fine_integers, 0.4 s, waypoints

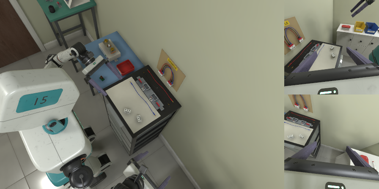R 337 -375 267, 68 2 -73, 13 -99 10, 128. L 390 100 203, 28 -83 -49, -92 -38 13, 128. Base. Camera 191 -350 1128, 30 31 -90, 83 -56 8
33652,-37490,26705,28747,2509,11341,12800,39022,10009,20291,19237,-11860,10189,12800,0,0,0

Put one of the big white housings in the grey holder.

33648,-37488,26730,28753,2514,11350,12800,40867,11174,17028,22058,-12042,8920,12800,-12,-3,0
